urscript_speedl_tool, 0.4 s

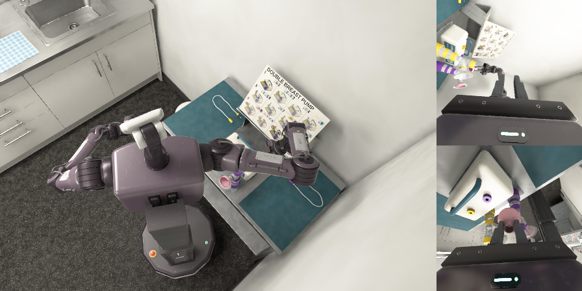R 296 1326 574, -56 82 -12, 13 -6 -99, 22. L -240 1278 745, 95 -25 19, -31 -86 41, 20. Base. Camera 1553, 6 90 44, 100 -7 0

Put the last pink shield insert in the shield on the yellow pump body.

speedl(in_tool([-0.206, -0.121, 0.024, 0.02, -0.52, -0.62]), a=5) # right
rq_move(210) # right
speedl(in_tool([0.021, -0.106, 0.091, 0.29, 0.08, 0.87]), a=5) # left
rq_move(209) # left
set_base([0.000, 0.000, 0.000])
